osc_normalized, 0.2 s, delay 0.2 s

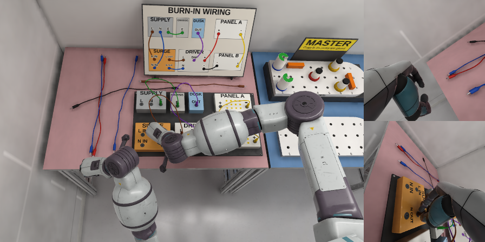R 653 73 69, 30 -36 -88, 79 62 1, 0, tips 21 51 152, 35 69 155, 8 60 150. L 540 360 103, -1 1 -100, -27 -96 -1, 10, tips 24 -37 134, 26 -80 135, 9 -55 93. Base. Camera 216 198 1201, 38 -18 -91, -28 -96 7

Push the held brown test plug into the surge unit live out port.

[0.005, -0.003, -0.003, 0.000, 0.000, 0.000, 1.00, 0.000, 0.000, 0.000, 0.000, 0.000, 0.000, 0.000, 0.000, 0.000, 0.000, 0.000, 0.000, 0.000, 0.000, 0.000, 0.83, 0.000, 0.000, 0.000, 0.000, 0.000, 0.000, 0.000, 0.000, 0.000, 0.000, 0.000, 0.000]
